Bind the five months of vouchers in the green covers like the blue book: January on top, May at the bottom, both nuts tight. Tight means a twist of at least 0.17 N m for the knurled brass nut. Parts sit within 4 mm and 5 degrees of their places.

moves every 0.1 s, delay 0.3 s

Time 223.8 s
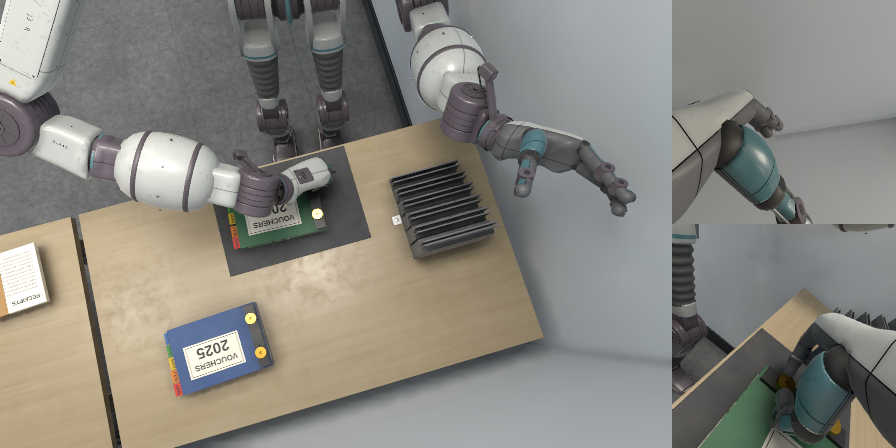C579 R486788326502600502590497544008t524537632i527576634m509554590e358707335 L585668292493444417400498510119t521514652i530370654m506370654e552759432

R499499501499517500500m500500496
R500499500499519499500t505520491i504480490m500500496
R499500500500524499500t505519491i503482490m500500496
R499500500500529500500t506518492i502483491m500500496
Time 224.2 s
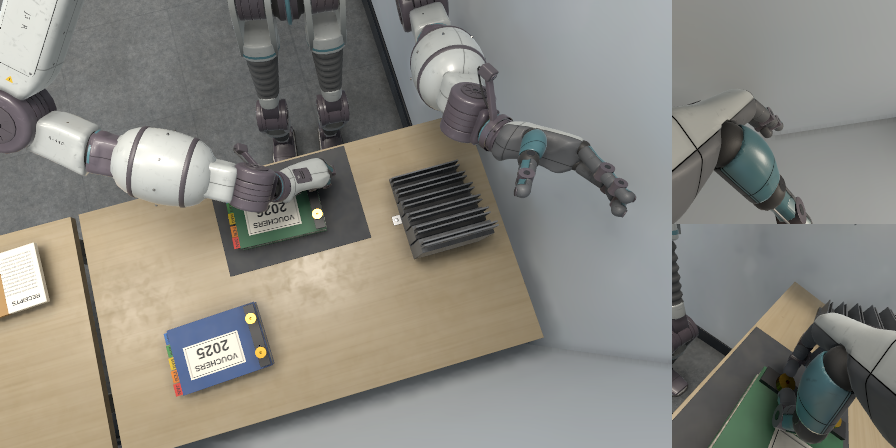C579 R486788326502600501596497529006t522538633i527576635m509554585e355707339 L585668292493444417400498510119t521514652i530370654m506370654e552759432

R499500500500527500500t506516493i502485492m500501497
R499500499499523500500t506515493
R499500499499520500500i503486493m500502499
R499500499499518500500t505514494i502487494
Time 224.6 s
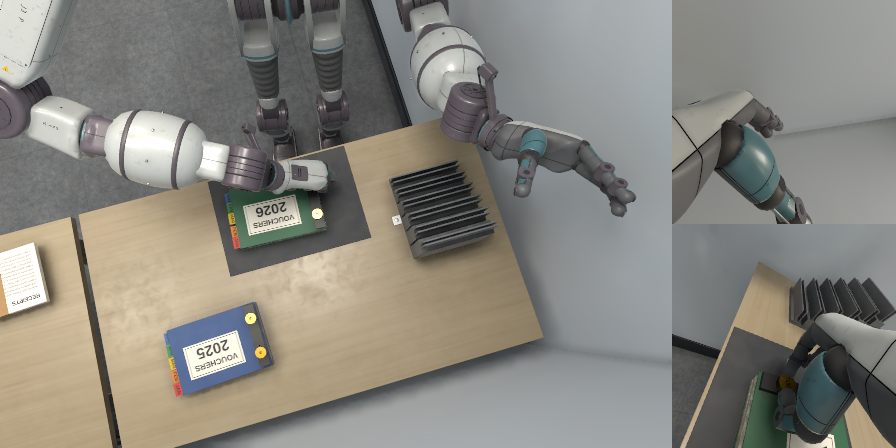C579 R485788326503600500600497498006t521538633i526576635m509554580e350711346 L584668292493444417400498510119t521514652i530370654m506370654e552759432

R499500500500514500500
R500500500500511500500t505513494
R500500500500510500500i502488493
R500500500499510500500i502488494
